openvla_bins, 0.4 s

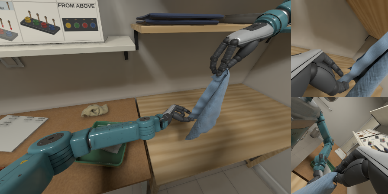R 231 -80 305, -26 78 56, -96 -12 -26, 0, tips 13 41 124, 22 48 125, 2 48 125. L 205 87 446, 97 25 5, -12 61 -78, 9, tips 15 -30 125, 16 -63 125, 6 -44 74. Base. Head -12 38. Camera 552, 0 -79 -62

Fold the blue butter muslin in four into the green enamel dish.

128 128 128 128 128 128 0 128 128 128 128 128 128 128 128 128 132 127 126 128 128 128 1 128 121 128 129 135 129 128 128 128 128 128 128 128 128
